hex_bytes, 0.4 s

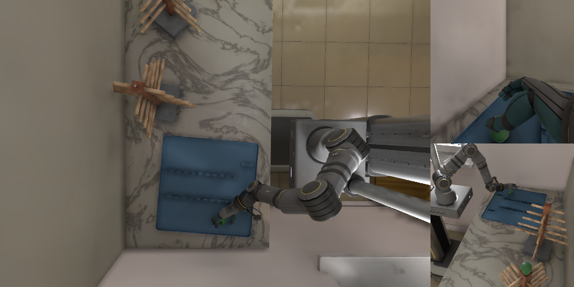R 60 1027 -369, -13 62 -77, -97 -24 -3, 47, tips 13 9 104, 18 69 105, 4 69 105. Base. Camera 1106, 3 100 -3, 100 -3 0

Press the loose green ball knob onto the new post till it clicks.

8098007FC8167CD7DB5BB8027E48008008268007FF829802800800800
